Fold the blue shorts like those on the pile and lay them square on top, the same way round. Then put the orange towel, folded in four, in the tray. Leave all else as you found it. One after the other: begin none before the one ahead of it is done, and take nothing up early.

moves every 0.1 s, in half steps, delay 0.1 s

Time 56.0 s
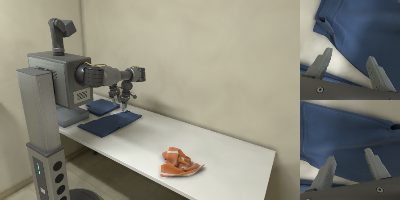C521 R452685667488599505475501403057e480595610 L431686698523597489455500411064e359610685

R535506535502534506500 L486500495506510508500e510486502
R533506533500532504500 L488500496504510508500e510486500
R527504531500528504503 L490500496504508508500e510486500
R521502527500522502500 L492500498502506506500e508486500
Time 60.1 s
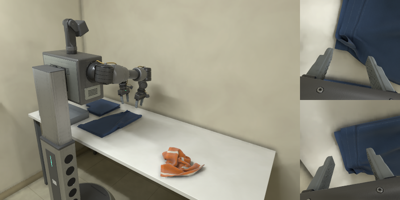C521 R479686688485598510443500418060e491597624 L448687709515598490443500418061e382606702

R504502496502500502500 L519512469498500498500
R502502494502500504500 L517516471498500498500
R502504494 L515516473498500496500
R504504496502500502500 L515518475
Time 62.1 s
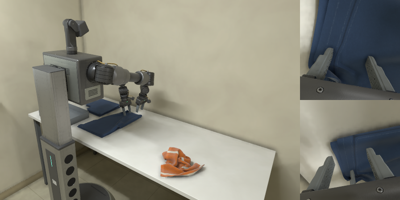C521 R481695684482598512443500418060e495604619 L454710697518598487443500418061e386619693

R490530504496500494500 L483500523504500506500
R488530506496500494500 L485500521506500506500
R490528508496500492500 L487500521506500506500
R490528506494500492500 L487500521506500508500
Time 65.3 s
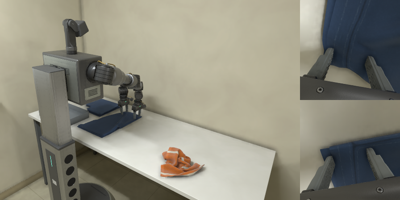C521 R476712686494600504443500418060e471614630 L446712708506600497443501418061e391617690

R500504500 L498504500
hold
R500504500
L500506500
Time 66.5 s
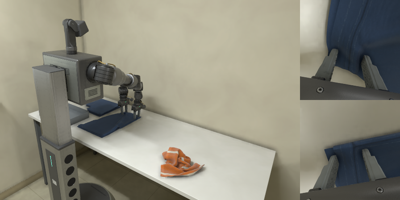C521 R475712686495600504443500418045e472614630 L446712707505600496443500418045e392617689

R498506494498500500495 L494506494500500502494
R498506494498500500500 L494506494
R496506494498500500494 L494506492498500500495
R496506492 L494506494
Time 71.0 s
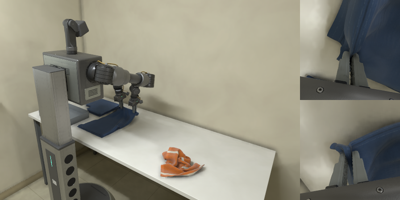C521 R471696680499599517443513419011e496606617 L441696700515599505443513419004e373614705

R506526504492500504500 L504526504494500508500
R508534506488502504500 L504534506492500510500
R506540504486500503500 L504540504492500510500
R504542504486500503500 L502542504492498510500
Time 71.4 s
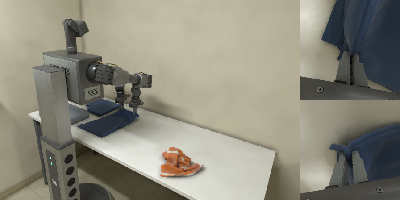C521 R472703681496600509443505418011e490609621 L442703701509600499443504418004e379615700

R502540502490500504500 L500540504494498508500
R502536500494500502500 L500536502496500504500
R502528500 L500530500
R502520500 L500522500
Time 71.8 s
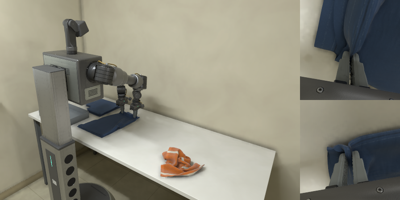C521 R472710681494600504443500418011e483612625 L442710702505600495443499418004e383617696

R500512500 L500512502
hold
L498504502500500502500
hold
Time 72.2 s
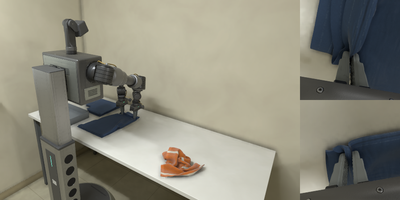C521 R472711681494600504443500418011e481614625 L442711702506600496443500418004e384618695

hold
L502500500500500500500
hold
L500502502
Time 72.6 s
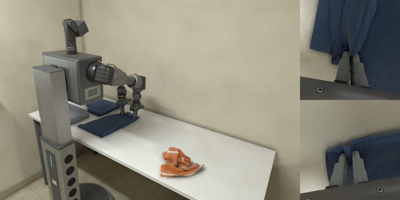C521 R472711681494600504443500418011e481614625 L442711702505600495443499418004e385618695

hold
L500502502500500500510
L500502502500500500505
hold
L500502502
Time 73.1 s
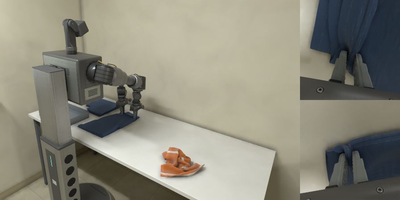C521 R472711681494600504443500418011e481614625 L442712702505600495443499418010e385618695

L500500502500500500514
hold
L502498502500500502519
L502490502
L504478504500500500512
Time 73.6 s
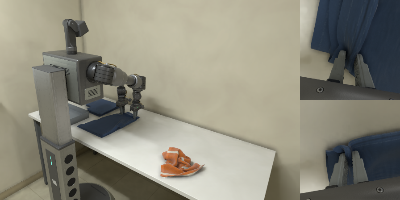C521 R472711682494600504443500418011e481614625 L442711702505600495443499418028e385618694

L506472506
L506472506500500500514
L506476508
L509478514500500500512
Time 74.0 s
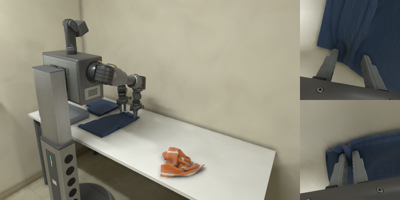C521 R472711682494600504443500418011e481614625 L443706703505600495443499418051e385615696

L513484519
L513488521500500500506
L511492518
L509494514
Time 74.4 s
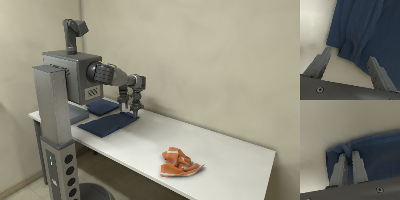C521 R472711681494600504443500418011e481614625 L446703707505600495443499418068e389612695

L506498508
hold
hold
L502502496500500502500
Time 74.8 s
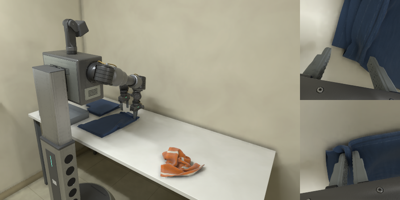C521 R472711681494600504443500418011e481614625 L447702708505600495443499418068e390611694

L504506490500500504500
L507510484500500506500
L505514480498500506500
L503520484498500506500
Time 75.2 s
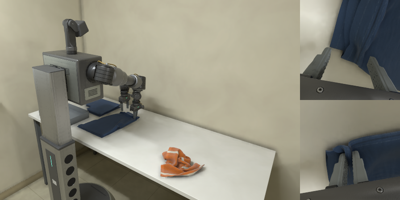C521 R472711681494600504443500418011e481614625 L447703707503600495443498418068e393611691

L500524494
L502526498500500502500
L500524500
L502520500
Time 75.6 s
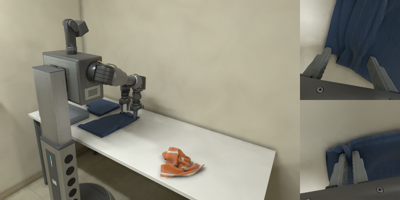C521 R472711682494600504443500418011e481614625 L447708705500600494443495418068e399613683

L500516502
hold
hold
hold
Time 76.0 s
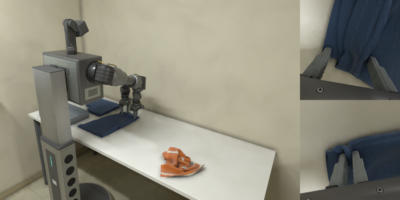C521 R472711681494600504443500418011e481614625 L447711704500600494443495418068e403615677

L502502500
L502506500
L502510500
L500510502
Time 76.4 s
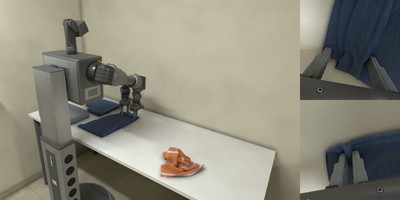C521 R472711681494600504443500418011e481614625 L448712704500600495443496418068e403615676

L500510502
L500510500
L500510500
R500500502 L500500500
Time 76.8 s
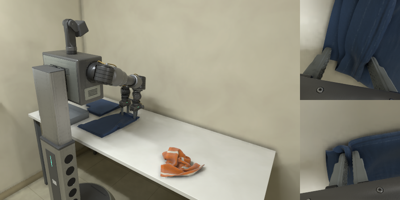C521 R472711681494600504443500418011e481614625 L448713705500600495443496418068e404616675

hold
R500502502
hold
hold
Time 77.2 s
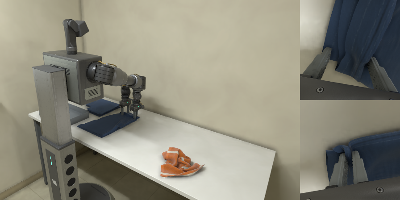C521 R472711682494600504443500418011e481614625 L448713705500600495443496418068e404616676

hold
R500502500
L498504498500498500500
L498506498
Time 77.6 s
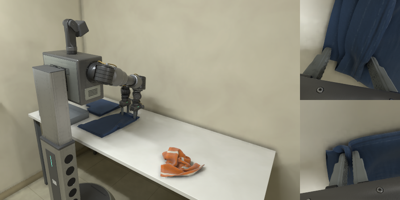C521 R472711682494600504443500418011e481614625 L448713705500600495443496418068e404616676

hold
hold
hold
L496506498498500500494
L496506496
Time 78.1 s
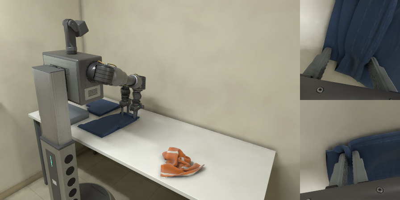C521 R472711682494600504443500418011e481614625 L448713705500600495444496418068e403616675

L494506494498500500490
L492504492498500502495
L492504492498500502497
L492506492
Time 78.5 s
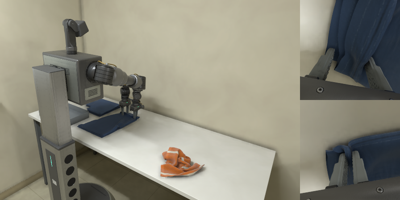C521 R472711682494600504443500418011e481614625 L448713704500600495444496418057e403616677

L492506492498500502490
L492504492
L492504492496500502496
L492506492
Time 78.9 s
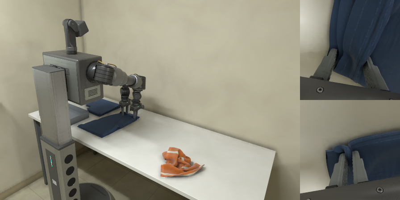C521 R472711682494600504443500418011e481614625 L447713703500600495444496418048e401616679

L492506492498500502495
L492504490
L492504492496500502495
L492506492
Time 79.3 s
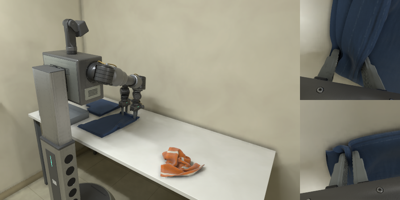C521 R472711682494600504443500418011e481614625 L446713702499600494444495418036e399616682

L494506492498500502494
L492506492498500502500
L492506494496500502496
L492506494
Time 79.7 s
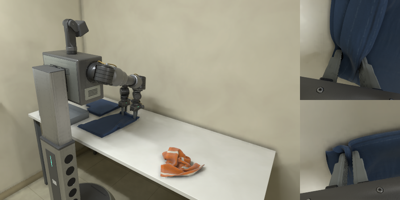C521 R472711682494600504443500418011e481614625 L445713701499600493444494418027e398616683

L494506492496500502494
L494506492
L492506492498502502494
L492506492
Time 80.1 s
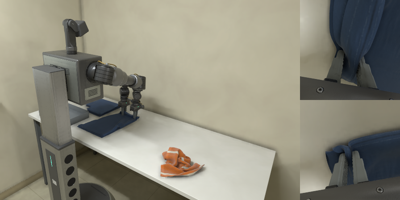C521 R472711682494600504443500418011e481614625 L445713700499600491444492418018e397617683

L492504494498500502494
L492506494
L494506494498500502493
L496506494500500500493
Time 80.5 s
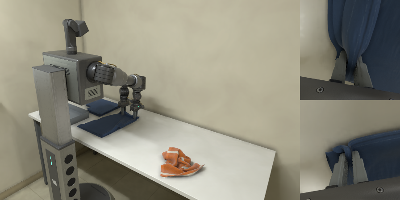C521 R472711682494600504443500418011e481614625 L444713699498600491444491418014e396617684

L496506496500500500494
L496506498498500500494
L496506498498500502494
hold
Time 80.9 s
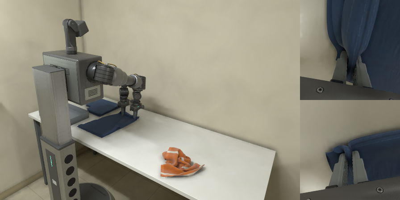C521 R472711682494600504443500418011e481614625 L444713699498600491444492418011e395617686

hold
hold
hold
hold
hold
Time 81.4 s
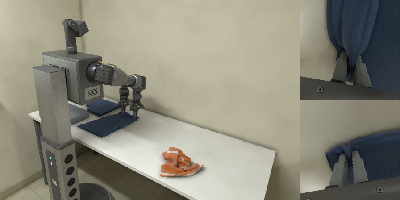C521 R472711682494600504443500418011e481614625 L444713699498600491444491418011e396617685

R500496500 L496500498500500498500
R500490500 L498492498502500494500
R498482500 L498480498506500490500
R496474500502500500500 L498468498508500488500
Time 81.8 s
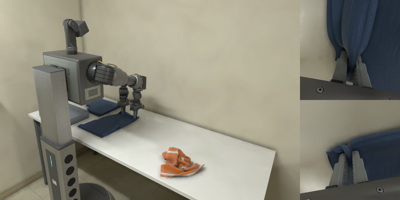C521 R472709682494600504443500418011e482613625 L444711699501600493443495418011e389617691

R496466498506500498500 L496458498509502486500
R498458494510500496500 L496454496511502486500
R498454492512500494500 L496452494510500488500
R496450490514500495500 L496454492510500488500
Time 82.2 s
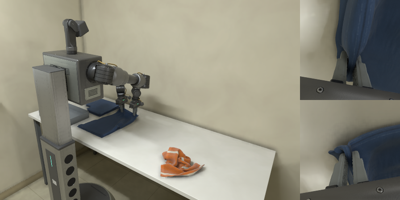C521 R471703681496600509443505418011e488610622 L443703698509600499443505418011e380617699

R494450490514498495500 L496454492510500488500e467480529
R494450490514498495500 L494454492510500488500e473468529
R494452490512500494500 L494452492510500490500e483460525
R496454490510500492500 L494454490510500492500e493456520
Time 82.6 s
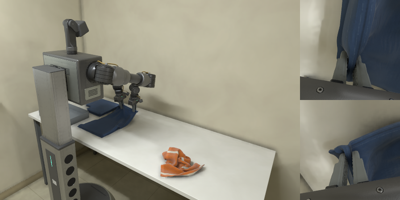C521 R470691679501598520444517419011e499605615 L442693696518598508444517419011e373611706

R498454490510500492500 L496454492510500492500e497452518
R498454488510500492500 L498454492510500492500e501452514
R498456490510500492500 L498458492510500494500e504458510
R498460490510500492500 L498462492510500494500e504462508
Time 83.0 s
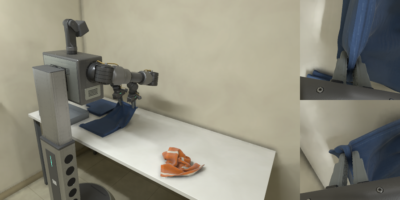C521 R470683677505596527445525420011e502601613 L442684694523596514445525420011e372603709

R498470492 L498470494508500494500e504466506
R500478494504500496500 L498478496e504472504
R500488498 L500488498
hold
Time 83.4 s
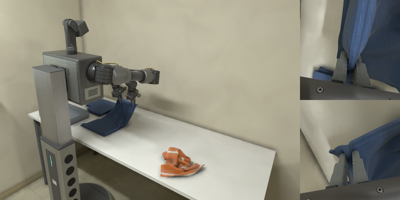C521 R469677675509595531446531422011e504598612 L441679693526595519446530422011e373596710

hold
hold
hold
R500498498 L498498498
R500490498502500500500e502488500 L498490498502500498500
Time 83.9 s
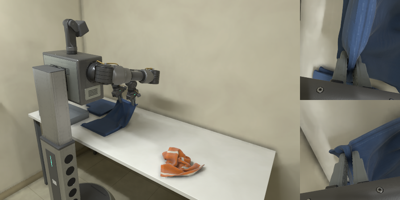C521 R469677676509595531446531422011e504598612 L441679693526595519446530422011e374596710

R500480496504500498500e504472502 L498480498504500498500
R498468494504500496500e506456504 L498466496504500496500e506464502
R498458490504500496500e504444504 L498458492506500496500e512448502
R498448490506500496500e504434504 L498448490506502496500e512432500
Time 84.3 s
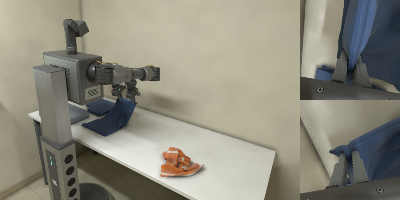C521 R469671675510593534447534423011e505590612 L441673692528593522447534423011e375589710

R498444488506500494500e502430502 L498446488506502496500e516432497
R499442486506500494500e500430502 L498442490508500494500e514424493
R498442488506500494500e498434500 L496442490508500494500e514424491
R498442488506500496500e496434498 L496442490506500496500e510432490
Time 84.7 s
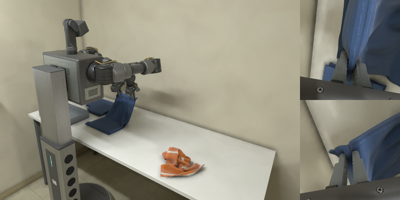C521 R469661672513591538448539424011e506579613 L441663690531591526448539425011e377578710

R498442488508500494500e494430498 L498440488506500496500e511434486
R497442486508500494500e492436496 L498442488508500494500e513432483
R497442486506500494500e488434496 L496442488508500494500e511432480
R499442486506500496500e486428493 L496442488506500496500e507430476
